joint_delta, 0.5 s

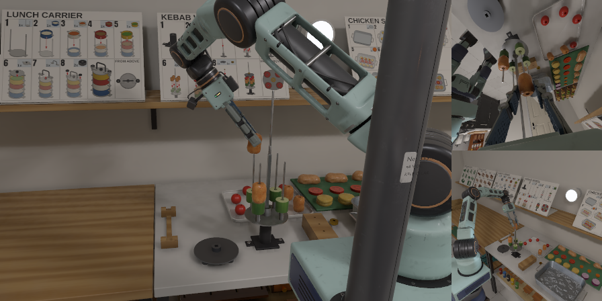R joints -52 49 -43 72 -2 87 117, 526 120 317, -12 -61 -79, 98 -18 0, 36. Torso joints 423. Base. Camera -401 375 603, 93 -18 -32, -19 -98 1

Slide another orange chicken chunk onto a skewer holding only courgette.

R500506503510504483505496 B500500500
